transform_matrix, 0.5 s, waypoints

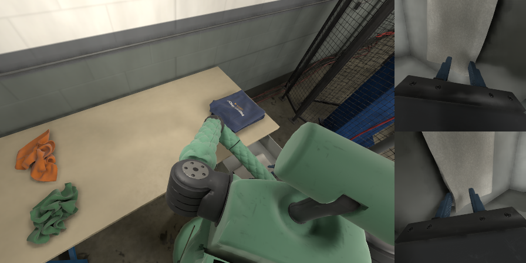R 583 -239 666, 34 40 -85, 55 66 52, 40. L 438 -116 667, 33 40 -85, -55 -66 -52, 40. Base. Camera -87 214 1828, 56 10 -82, 30 -95 9
right matrix: -0.768 0.546 0.335 0.583 0.640 0.658 0.397 -0.239 -0.004 0.519 -0.854 0.666; gripper: 0.040
left matrix: 0.769 -0.546 0.333 0.438 -0.639 -0.657 0.399 -0.116 0.000 -0.520 -0.854 0.667; gripper: 0.040
base: 0.000 0.000 0.000

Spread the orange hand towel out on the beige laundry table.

right matrix: -0.766 0.635 0.101 0.587 0.643 0.757 0.115 -0.232 -0.003 0.153 -0.988 0.826
left matrix: 0.764 -0.636 0.106 0.443 -0.645 -0.755 0.117 -0.110 0.006 -0.158 -0.987 0.826
